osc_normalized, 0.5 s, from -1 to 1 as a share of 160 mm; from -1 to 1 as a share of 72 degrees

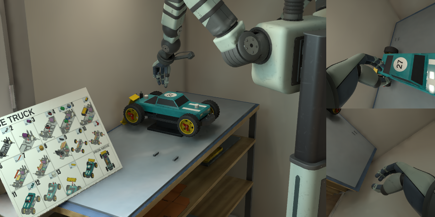R 444 -259 211, 0 0 -100, 99 17 0, 17, tips 12 25 104, 20 54 106, 5 54 105, -8 34 56. L 445 259 213, 0 0 -100, -98 18 0, 27, tips 13 -19 105, 20 -59 106, 5 -59 105, -8 -34 55. Base. Camera -1040 1280 772, 77 -53 -35, -57 -82 -1

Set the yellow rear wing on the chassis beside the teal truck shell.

[0.001, -0.002, -0.001, 0.000, 0.000, 0.000, 0.57, 0.000, 0.000, 0.000, 0.000, 0.000, 0.000, 0.000, 0.000, 0.000, 0.000, 0.000, 0.000, 0.144, 0.065, 0.118, -0.004, -0.002, 0.249, -0.34, -0.001, 0.084, 0.000, -0.004, -0.086, 0.001, 0.000, -0.073, 0.000, 0.000, 0.000, 0.000, 0.000, 0.000, 0.000]
